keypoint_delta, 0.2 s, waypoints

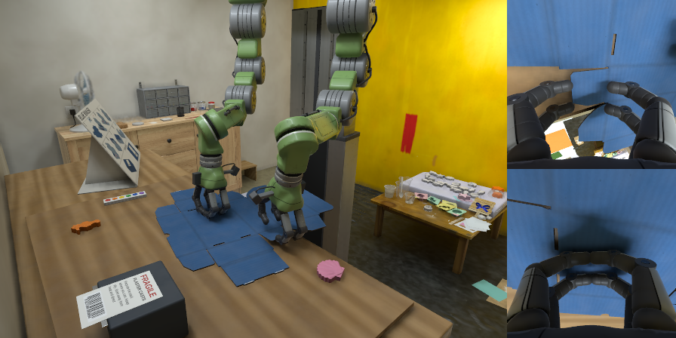R -130 434 818, -6 100 -6, 62 -1 -78, 0, tips 18 -7 124, 18 5 124, -18 6 127, -18 -6 127. L 50 410 697, -13 96 23, -45 -26 85, 44, tips 18 28 130, 18 -33 132, -18 -33 132, -18 27 130. Base. Camera 442, -1 34 94, 100 2 0

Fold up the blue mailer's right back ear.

R502517504498500501497500501t500501503i500497502m500494498r500506498 L501490493494484516479491546t500501500i500509498m500509498r500499499 B500500500
